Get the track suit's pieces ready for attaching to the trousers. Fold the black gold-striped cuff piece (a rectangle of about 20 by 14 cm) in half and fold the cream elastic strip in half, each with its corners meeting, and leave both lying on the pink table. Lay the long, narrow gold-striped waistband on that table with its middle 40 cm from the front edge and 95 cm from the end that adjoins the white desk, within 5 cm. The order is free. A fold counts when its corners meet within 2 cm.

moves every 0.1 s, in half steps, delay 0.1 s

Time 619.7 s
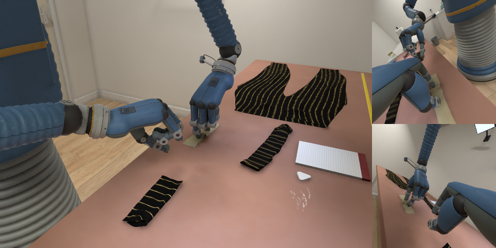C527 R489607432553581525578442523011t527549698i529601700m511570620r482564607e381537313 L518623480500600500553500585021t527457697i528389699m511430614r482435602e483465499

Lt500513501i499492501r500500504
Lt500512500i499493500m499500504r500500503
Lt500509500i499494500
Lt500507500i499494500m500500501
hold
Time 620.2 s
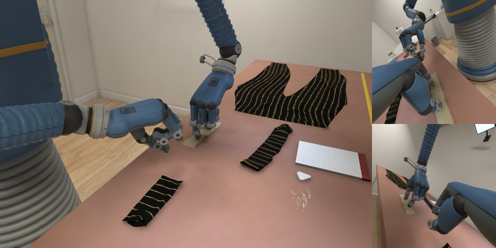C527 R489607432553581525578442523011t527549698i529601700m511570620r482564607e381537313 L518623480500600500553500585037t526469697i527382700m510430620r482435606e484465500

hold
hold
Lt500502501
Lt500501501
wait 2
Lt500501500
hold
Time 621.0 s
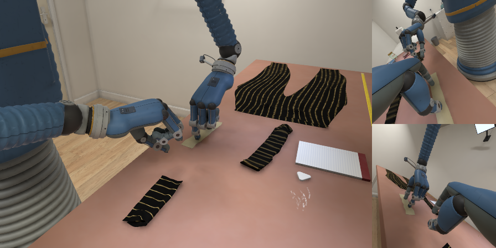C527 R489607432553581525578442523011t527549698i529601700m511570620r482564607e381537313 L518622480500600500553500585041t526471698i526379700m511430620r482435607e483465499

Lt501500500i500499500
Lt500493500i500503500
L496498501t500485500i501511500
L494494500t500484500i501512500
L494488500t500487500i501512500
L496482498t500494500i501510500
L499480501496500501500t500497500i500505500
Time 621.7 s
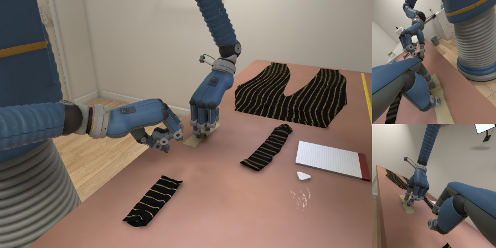C527 R489607432553581525578442523011t527549698i529601700m511570620r482564607e381537313 L517622480500600500553500585018t526455698i528392700m511430619r482435607e483465499

L501482504494500503500t500501500i500501500
Lt501494499i501505499m500500499r500500498
Lt500499500i500503500m500499500r500501500
L499498501t500495499i500505499m500500499r500500499
Lt500502500i500499500m500500501r500500501
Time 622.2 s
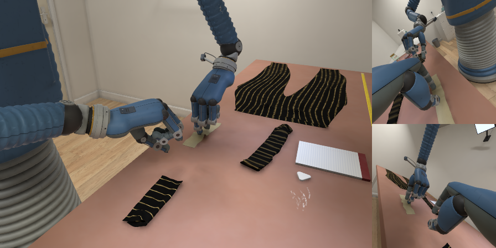C527 R489607432553581525578442523011t527549698i529601700m511570620r482564607e380537313 L518620480499600497553503585011t526451698i529398700m511430619r482436606e483464501

L496498498
hold
hold
L500498503499498501500t500496500i500502500
L501496504497498503500
L503498506t500496500i500503500
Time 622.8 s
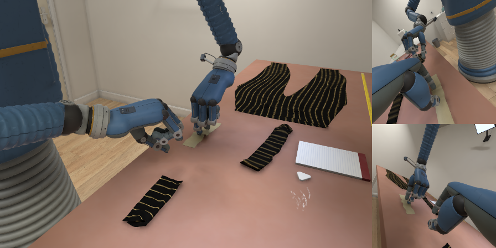C527 R489607432553581525578442523011t527549698i529601700m511570620r482564607e380537313 L518620480499600497553503585012t526452698i529398699m511430620r482436606e484465501

L501500504i500503500
L499504501t500501500i499500500
L497508500t500497499i500502499m500500499r500500499
L496512498t500499500i500501500m499500500r500500501
L499512499t500496499i500503499m500500499r500500499
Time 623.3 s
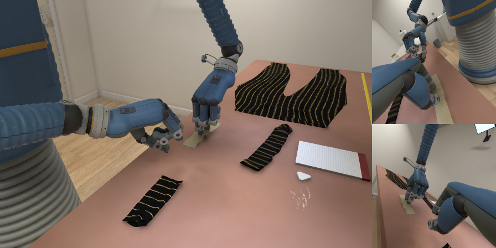C527 R489607432553581525578442523011t527549698i529601700m511570620r482564607e380537313 L518621481497600496552505585007t527448698i529401699m511430620r482436606e484467502

L499508499t501492498i501507498m500500495r500500496
Lt501487497i502512497m500501495r500500495
L496504498m500501495r500500495
Lm500500495r500500495
Lm500500495r500500495
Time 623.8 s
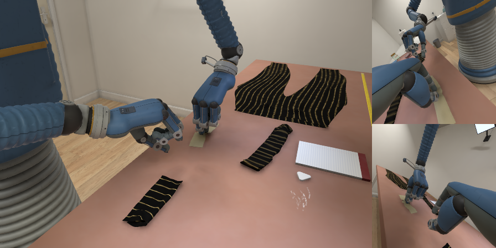C527 R489607432553581525578442523011t527549698i529601700m511570620r482564607e380537313 L518623481497600496552504585000t528436695i531412697m511431614r482435601e485468502

Lt499502501i499498501m500500495r500499496
Lt499504502i499496502m500500495r500499496
Lt499505502i499495502m500500495r500499496
Lt499505502m500499496r500498497
Lt499505502m500499500r500498500
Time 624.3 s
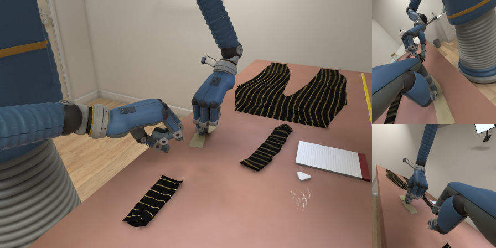C527 R489607432553581525578442523011t527549698i529601700m511570620r482564607e380537313 L518623481497600496552505585000t527436695i530410698m511430607r482434595e485468502

Lt499505502i499498501m500499503r500500503
L497496500t499506502i500498501m500500505r500501504
Lt499505501m500500505r500501504
Li500501500r500501503
Lm500500502
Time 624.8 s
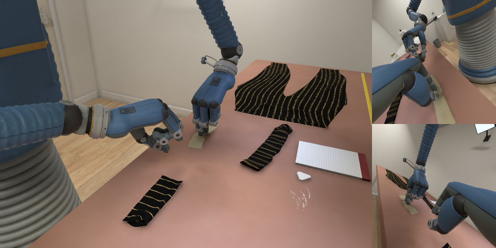C527 R489607432553581525578442523011t527549698i529601700m511570620r482564607e381537313 L518623481497600496552505585000t527437696i530407700m511430609r482434596e484468502

L497496500m500500502r500500502
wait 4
L497498500t500504501i500497500m500500501r500501501
L497502500t500511501i499491500m500500503r500501504
Lt500516501i498487500m500501506r500501506
Lt499516501i498489500
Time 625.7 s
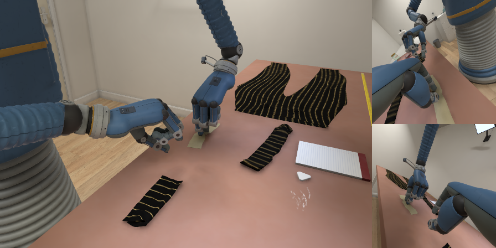C527 R489607432553581525578442523011t527549698i529601700m511570620r482564607e380537313 L518622481497600496552505585002t527444697i529402699m511430615r482435603e484468502

Lt500514501m499500503r500500503
Lt500512502m499500502
Lt500511502
Lt500510502m500500501
L498504504t500509502
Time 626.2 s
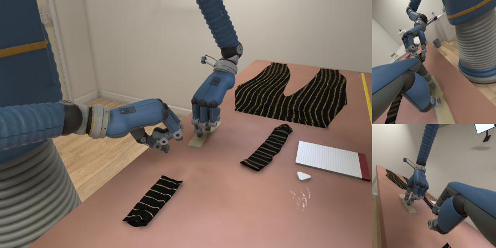C527 R489607431553581525578442523011t527549698i529601700m511570620r482564607e381537313 L518622480498600497552504585019t527456697i528394699m510430620r482435607e484468502

hold
Lt499508501
hold
L497498503
L497486503
L494476500
L490468493t500503501
L481468477t501496500
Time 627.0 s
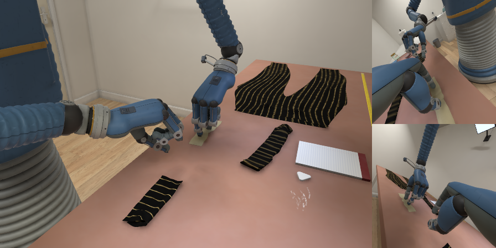C527 R489607432553581525578442523011t527549698i529601700m511570620r482564607e381537313 L518622481498600497552504585026t526464698i528394699m511430620r482435607e484467502

L470474459501500499500t501493499
L461484443
L457488436503500497500e489482461
L457490436
L462492445501500499500
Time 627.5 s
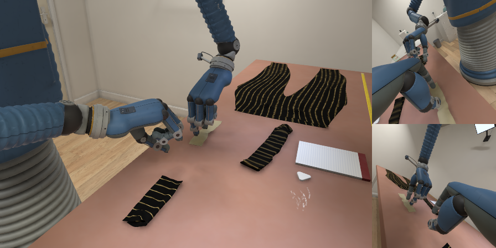C527 R489607431553581525578442523011t527549698i529601700m511570620r482564607e380537313 L514618474498600497552503586020t527458698i528394699m511430620r482435607e482460497

L472492461501500499500
L481494477
Li501500500
Lm499500500
hold
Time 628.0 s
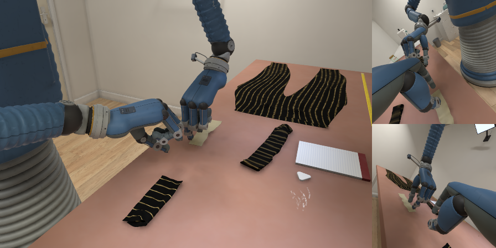C527 R489607432553581525578442523011t527549698i529601700m511570620r482564607e381537313 L509617467500600499552501586020t527458698i528394699m511430620r482435607e480457493

hold
L504502504500496500500
L512508508500492500500
L521516514501486499500
L525520515501484499500
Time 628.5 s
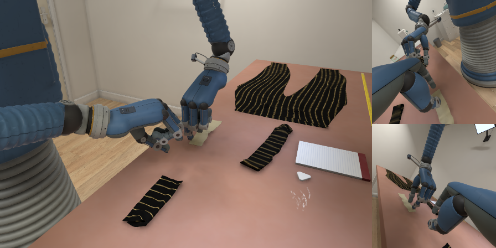C527 R489607432553581525578442523011t527549698i529601700m511570620r482564607e381537313 L510618467499600498551502586020t527457698i529394699m510430620r482435607e480457493

L521522514501486499500
L517520509501490499500
L508518506
L503516503
L499512501
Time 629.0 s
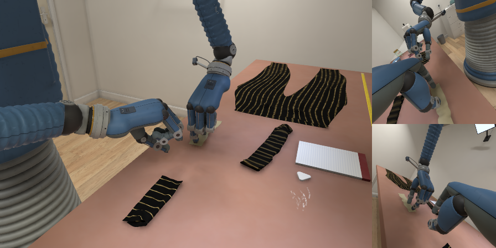C527 R489607432553581525578442523011t527549698i529601700m511570620r482564607e381537313 L514622469499600499544501590020t527457698i529394699m510430620r482435607e482462495

Li500499500
Lt500495499i500504499m500500497r500500498
Lt500490498i500509498m500501495r500500495
Lt501486497i501512497m500501495
Lm501500495r500500495
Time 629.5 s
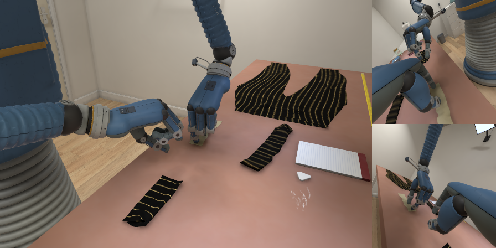C527 R489607432553581525578442523011t527549698i529601700m511570620r482564607e381537313 L514623470500600500543500590016t527455697i529398698m510430617r482435604e482463495

Lt500493499i500503500m501500495r500500495
Lt500501501i499497502m501500495
Lt499503501i498495502m500500495r500499496
Li499495502m500500495r500499496
L496506498t499503502i499495502m500499497r500499497
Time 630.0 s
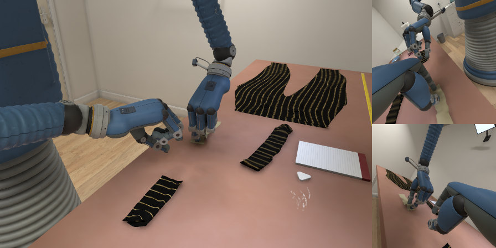C527 R489607432553581525578442523011t527549698i529601700m511570620r482564607e381537313 L514623470500600500543500590004t527448696i530405698m511431609r482435597e482463495

Li499494502m500499500r500499500
Lm500499503r500500503
Lt499502501i499497501m500500505r500500504
L497508500m500500506r500501505
Lm500500505r500501504
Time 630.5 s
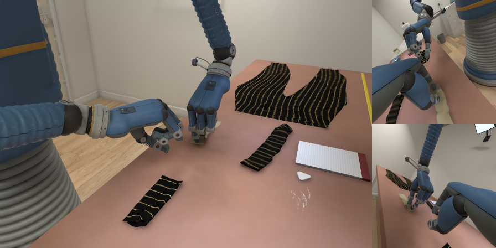C527 R489607432553581525578442523011t527549698i529601700m511570620r482564607e381537313 L514623469500600500543500590007t527448697i529402699m511430608r482434596e482463495

Lm500500504r500501504
Lt499497500i500502500r500500502
Lt500493499i501506499m500500497r500499497
Lt500491498i501509498m500500495r500500495
Lt500490497i501508498m500500495r500500495
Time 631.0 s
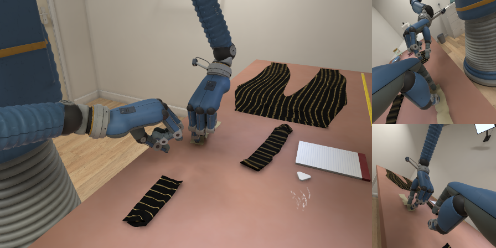C527 R489607432553581525578442523011t527549698i529601700m511570620r482564607e381537313 L514623470500600500543500590005t527447697i529404699m511430614r482435601e482463495

Li501505499m500500495r500499496
Lm500500495r500499496
Lm500500495r500499496
Lt500497500i500501500m500499496r500499496
R497496500 Lt500496500m500499497r500498497
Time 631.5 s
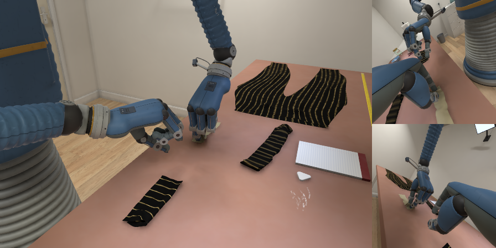C527 R489607431553581525578442523011t527549698i529601700m511570620r482564607e381537313 L514623469500600500543500590000t528440695i531413697m511430605r482434593e482463495

Lm500498497
L496504498t500496499i500502499
L497496500t500496499
L500486503496500501500
L501474504t500496499e505504517
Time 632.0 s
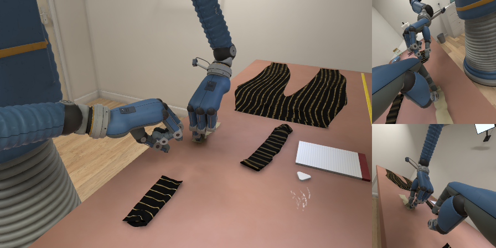C527 R489607432553581525578442523011t527549698i529601700m511570620r482564607e381537313 L514623470500600500543500590000t527438696i530412697m512428601r482432590e482463495

L504464507493500501500
L505458509494500503500
L504458510493500504500
L508452514493500504500
L513446520493500504500
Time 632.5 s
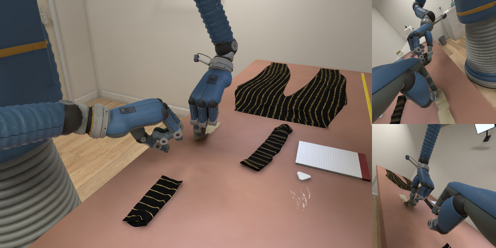C527 R489607432553581525578442523011t527549698i529601700m511570620r482564607e381537313 L515617471498600496543505590000t527438695i530411697m512428601r482432590e482460499

L516436526493500504500
L519432532493500504500
L520426533493500504500
L521426535493500504500e497486532
L521424532494500505500e497488530
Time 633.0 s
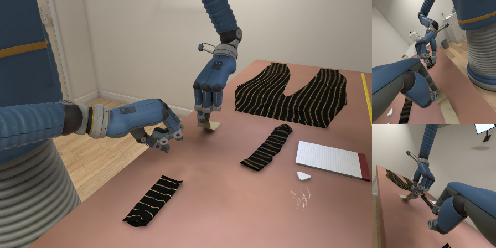C527 R489607432553581525578442523011t527549698i529601700m511570620r482564607e381537313 L519606476496599491543510590000t527438695i530411697m512428601r482432590e481455504

L523422528493498504500
L522422523493490504500
L521422516493482504500
L519422509493472504500
L521420502493466504500
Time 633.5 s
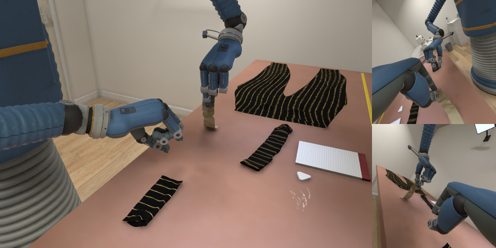C527 R489607432553581525578442523011t527549698i529601700m511570620r482564607e380537313 L523592480495599485538516591000t527438695i530411697m512428601r482432590e479449511

L526420498493464504500
L529424490491462503500e480462532
L529438487493458501500e480466532
L526454484493454498500
L523468484493452498500
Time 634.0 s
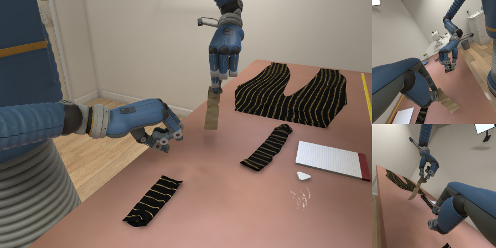C527 R489607432553581525578442523011t527549698i529601700m511570620r482564607e380537313 L528580479496598480517520596000t527438695i530411697m512428601r482432590e474439517

L521478481493450498500
L522484480494450497500
L524490475494450497500
L525492474495450494500
L525494474493450495500e487488536
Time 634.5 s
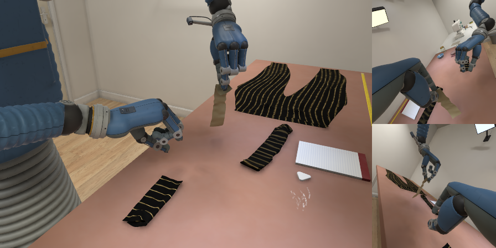C527 R489607432553581525578442523011t527549698i529601700m511570620r482564607e380537313 L534576475505597476483524595000t527438695i530411697m512428601r482432590e469432522

L525494474493450495500e489492541
L525494474493450495500
L524494473496450496500
L522494471496448496500
L522494471496450496500
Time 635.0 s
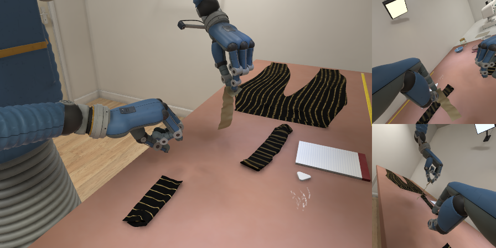C527 R489607432553581525578442523011t527549698i529601700m511570620r482564607e380537313 L541575470515596476453528584000t526438695i530411697m512428601r482432590e466428529

L522496471494450497500
L522496471493450495500
L524498473496450496500
L524498473496450496500
L524498473497454494500
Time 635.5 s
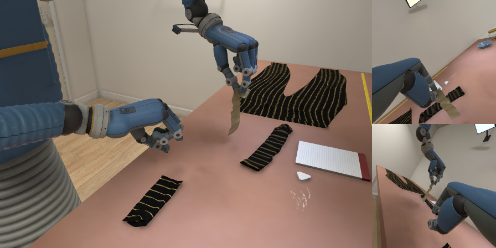C527 R489607432553581525578442523011t527549698i529601700m511570620r482564607e381537313 L546575466523595478431532565000t526438695i530411697m512428601r482432590e465426523

L519498477499460496500
L513498482499470496500
hold
L503496494500490497500
hold
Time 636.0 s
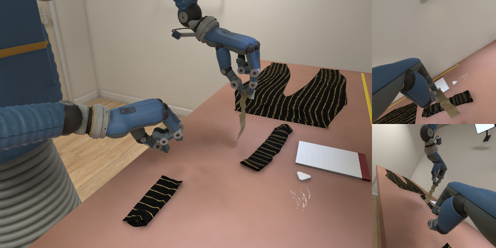C527 R489607431553581525578442523011t527549698i529601700m511570620r482564607e381537313 L550575462529594482417534545000t526438695i530411697m512428601r482432590e464425504

L499496499501498499500
hold
hold
L496496498
hold
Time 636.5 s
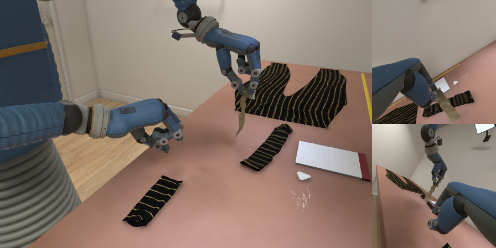C527 R489607431553581525578442523011t527549698i529601700m511570620r482564607e381537313 L551575462530594483417534544000t526438695i530411697m512428601r482432590e463425501

hold
hold
hold
hold
hold
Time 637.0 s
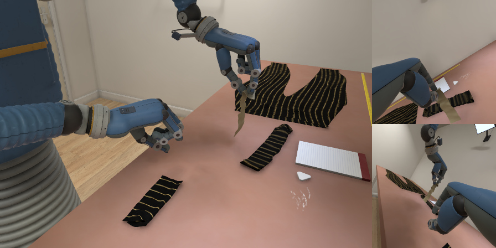C527 R489607431553581525578442523011t527549698i529601700m511570620r482564607e381537313 L550575462530594483417534544000t526438695i530411697m512428601r482432590e463425501

L487506504500500497500
L474518510499500496500
L460532518496500493500
L452538522495500491500
L448544524495500491500
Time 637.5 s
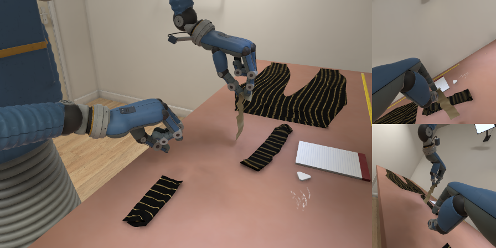C527 R489607431553581525578442523011t527549698i529601700m511570620r482564607e381537313 L547578463532593483418537543000t526438695i530411697m512428601r482432590e464426501

L447546525495500491500
L444552528495500491500
L442554529495500491500
L441558530496502493500
L441558530496502493500
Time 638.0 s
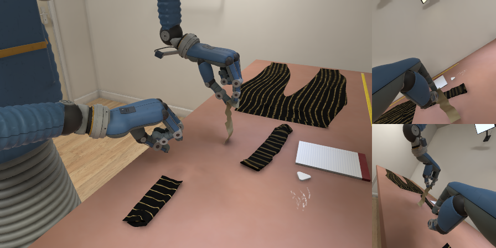C527 R489607431553581525578442523011t527549698i529601700m511570620r482564607e381537313 L538587468538590480420543542000t526438695i530411697m512428601r482432590e471435502

L441558530496500493500
L441558530495500491500
L439558529495500491500
L439558529495500491500
L441558527496500493500
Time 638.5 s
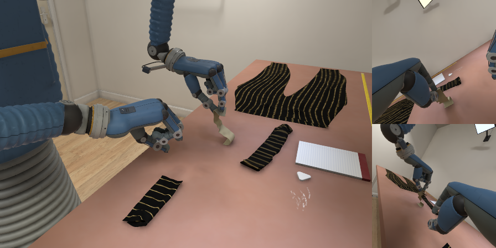C527 R489607431553581525578442523011t527549698i529601700m511570620r482564607e381537313 L528598474543587477423549541000t526438695i530411697m512428601r482432590e478449506

L439558529495500494500
L439558529496502493500
L441556530496502493500
L445552529496500493500
L448546526495500494500
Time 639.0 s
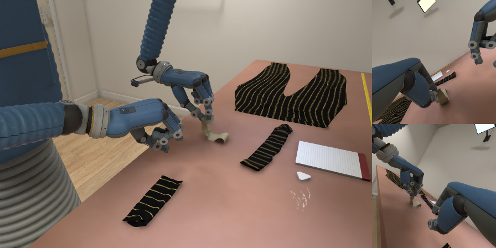C527 R489607432553581525578442523011t527549698i529601700m511570620r482564607e381537313 L517609479548584475426554540000t526438695i530411697m512428601r482432590e485467509

L452540522496500496500
L455534522
L458532520497502497500
L458528520497500497500
L461526520497500497500
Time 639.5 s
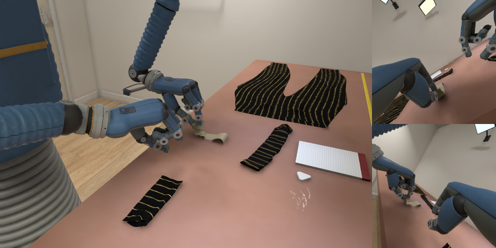C527 R489607431553581525578442523011t527549698i529601700m511570620r482564607e381537313 L509616483551582473428557538000t526438695i530411697m512428601r482432590e487482512

L464524517
L473516512499500499500
hold
hold
L497498500
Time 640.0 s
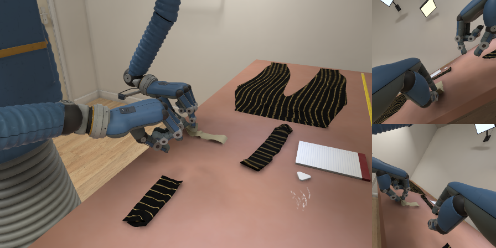C527 R489607432553581525578442523011t527549698i529601700m511570620r482564607e381537313 L504620486552581472428559537000t526438695i530411697m512428601r482432590e488491515

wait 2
L497494500i500503500
L496490501t501503501i500498501m499500503r500501503
L496488501t500514502i498487502m499502510r500503510
L496486501t500521502i497480502m500504513r500503513
L496486501t500518502i498483502m500501513r500501509
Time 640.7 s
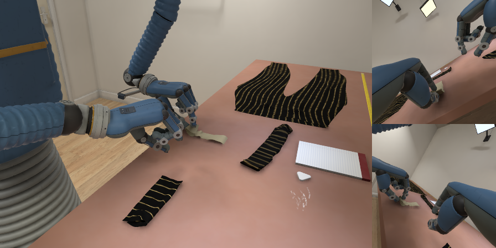C527 R489607432553581525578442523011t527549698i529601700m511570620r482564607e381537313 L504620486552581472428559537004t527446697i529404699m511429608r482434597e488491515

L493484501t500512501i499491500m500500508r500501507
L491478503504500504500t500510501
L491466503505500509500t499509501m500500503
L493454501508500514500
L499444499509500519500t500500501
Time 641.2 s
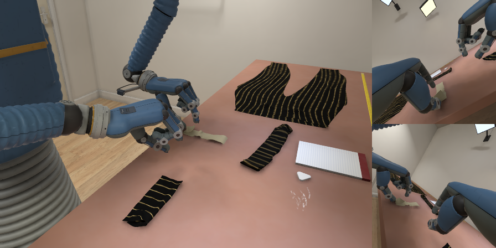C527 R489607432553581525578442523011t527549698i529601700m511570620r482564607e381537313 L503616487550582473427557538027t526463698i528390699m511430619r482436607e488487514

L510446490513502523500t500497500
L525454483516500529500
L543468473519500532500
L556480467520500533500
L567490463520500533500
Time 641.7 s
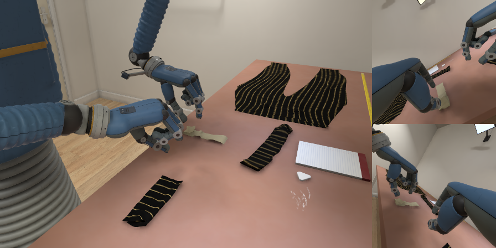C527 R489607431553581525578442523011t527549698i529601700m511570620r482564607e381537313 L506610484535592480419540543025t526461698i528390699m511430620r482436607e484464509

L567494463519500532500
L559494467516498526500
L546492473513498520500
L529492481
hold
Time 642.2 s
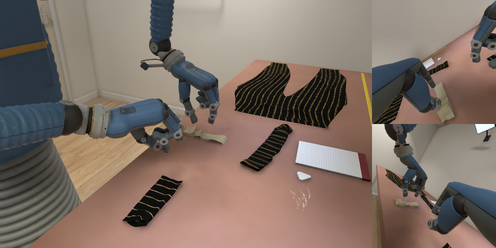C527 R489607432553581525578442523011t527549698i529601700m511570620r482564607e381537313 L517610479516598490413519546025t526461698i528390699m511430620r482436607e476446499

R497496500
L499496499501500499500
L497496500
hold
hold
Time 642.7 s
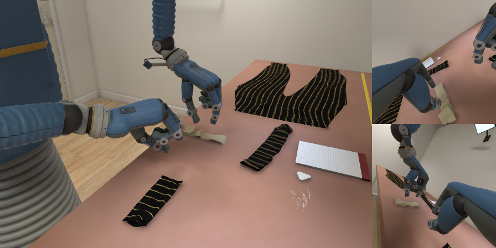C527 R489607432553581525578442523011t527549698i529601700m511570620r482564607e381537313 L518610478515599492413517546025t526461698i528390699m511430620r482436607e475443497

L490500504503500506500
L481502509505500512500
L468508516512500522500
L460512521516500529500
L452514525520500533500
L451514526519500535500
